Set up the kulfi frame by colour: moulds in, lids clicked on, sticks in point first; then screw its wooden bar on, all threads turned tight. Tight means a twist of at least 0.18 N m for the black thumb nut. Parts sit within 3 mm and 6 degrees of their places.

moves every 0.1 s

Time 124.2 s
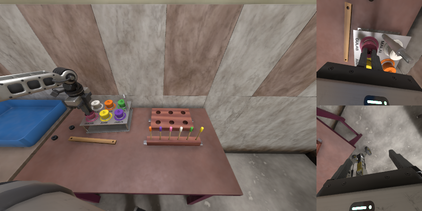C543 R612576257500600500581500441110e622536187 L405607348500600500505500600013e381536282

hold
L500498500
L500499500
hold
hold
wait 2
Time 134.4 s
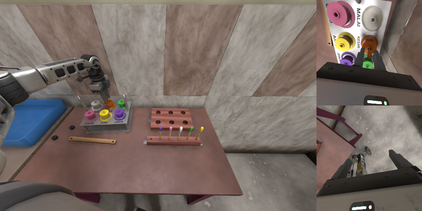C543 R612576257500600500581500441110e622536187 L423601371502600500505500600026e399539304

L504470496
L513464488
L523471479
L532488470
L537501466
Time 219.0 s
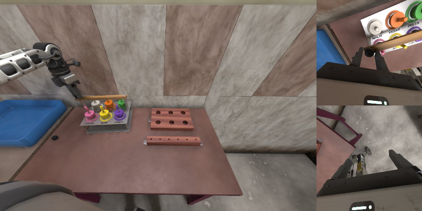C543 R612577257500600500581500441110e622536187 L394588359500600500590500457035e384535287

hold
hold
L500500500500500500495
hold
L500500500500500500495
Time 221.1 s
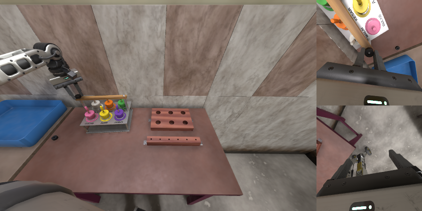C543 R612577257500600500581500441110e622536187 L394588359500600500426500432025e384535287

L500500500500552501500
L500500500500551501500
L500500499500551500500
L500500499500551500500
L500500500500551501500
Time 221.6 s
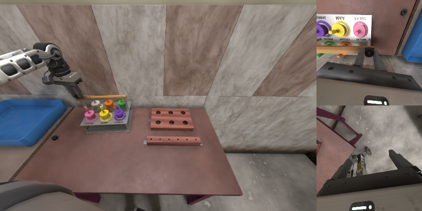C543 R612577257500600500581500441110e622536187 L394588359500600500403500524025e384536287

L500500500500552501500
L500500500500552500500e499496500
L500500500500551500500
L500500500500551501500
L500500500500552501500
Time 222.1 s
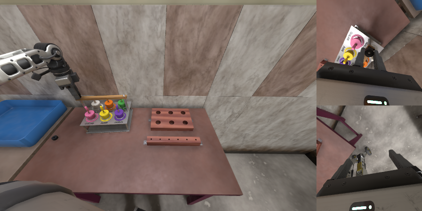C543 R612577257500600500581500441110e622536187 L394588359500600500457500590025e384535287

L500500500500552500500
L499500500500551500500
L499500500500551500500
L500500500500551500500
L500500500500551500500
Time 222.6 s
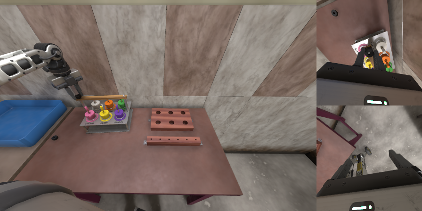C543 R612577257500600500581500441110e622536187 L394588359500600500559500581025e384535287

L500500500500552500500
L500500500500552500500
L500500500500551500500
L500500500500548500500
L500500500500530500500
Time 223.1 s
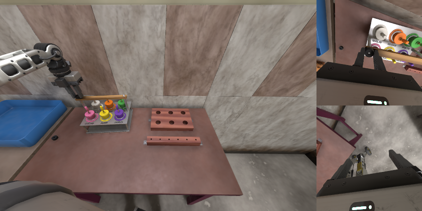C543 R612577257500600500581500441110e622536187 L394588359500600500600500501025e384536287

hold
hold
hold
L500500500500500500510
hold
hold
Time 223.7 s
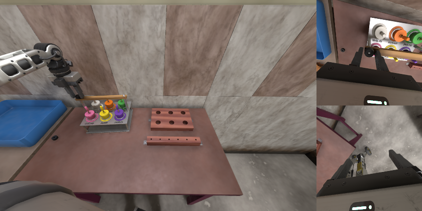C543 R612577257500600500581500441110e622536187 L394588359500600500600500498035e384536287

hold
L500500500500490500500
L500500500500471500500
L500500500500458500500e499497500
L500500500500455500500
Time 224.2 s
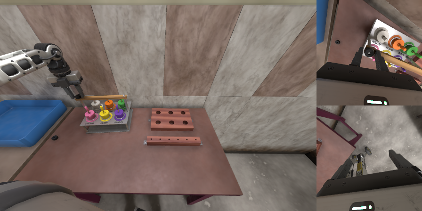C543 R612577257500600500581500441110e622536187 L394588359500600500594500535035e384535287

L500499500500455500500
L499500500500455500500
L500500500500455500500
L500500500500454500500
L500500500500454500500
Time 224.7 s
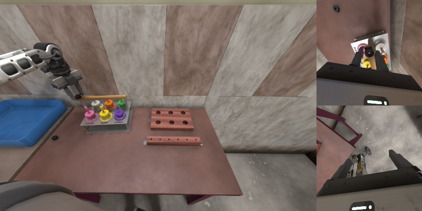C543 R612577257500600500581500441110e622536187 L394588359500600500534500594035e384535287

L500500500500455500500
L500500500501455500500
L500500500501454500500
L500500500500465500500
L500500500500484500500
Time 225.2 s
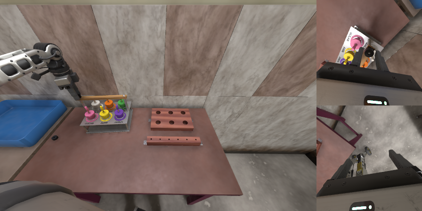C543 R612577257500600500581500441110e622536187 L394588359500600500455500589035e384536287

L500500500500496500500
hold
L500500500500500500495
hold
L500500500500500500495
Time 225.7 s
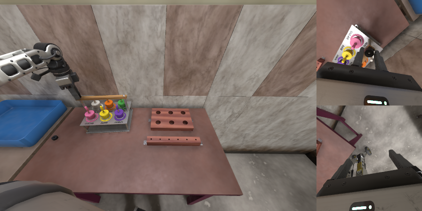C543 R612577257500600500581500441110e622536187 L394588359500600500452500588030e384536287

hold
L500500500500501500495
hold
hold
hold
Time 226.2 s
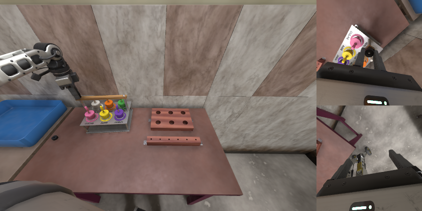C543 R612577257500600500581500441110e622536187 L394588359500600500452500588024e384536287

L500500500500521500505
L500500500500542500500e499497500
L500500500500549500500
L500500500500550500500
L500500500500550500500
